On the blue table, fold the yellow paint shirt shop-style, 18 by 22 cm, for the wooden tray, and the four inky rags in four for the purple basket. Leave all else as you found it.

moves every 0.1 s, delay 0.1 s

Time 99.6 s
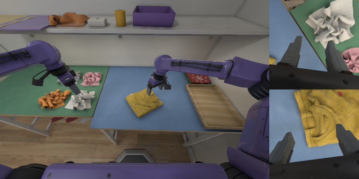C551 R535616344499600502413500451085e600544292 L417597328500600501420500559050e380538253 E500550

R496503504497499499500 L473498499499480500500e488518492
R496503503 L479499499500485500500e492514495
L487499499500491500500e495508497
Le498504499
hold
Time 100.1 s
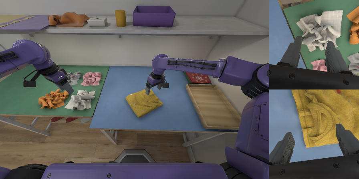C551 R533618345500600500413500450085e597545294 L409596328500600500409500542050e377544250 E500550

hold
hold
R500504500
R499509500499500501500
R499516499499500502500
R499521499498500503500e504514504
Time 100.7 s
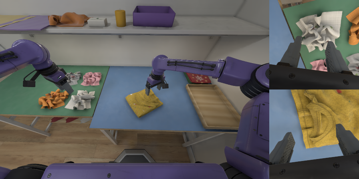C551 R533620345499600499413499450085e597546294 L409596328500600500409500542050e377544250 E500550

R499524499498500504500
R499525499498500504500
R499525499
R499525500499500502500
R500521500
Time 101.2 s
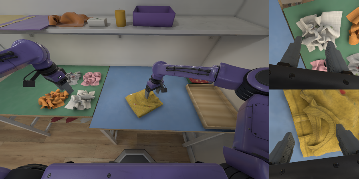C551 R532630344495600496414493450085e598551296 L409596328500600500409500542050e377544250 E500550

R500516500
hold
R500504500
hold
R500501500
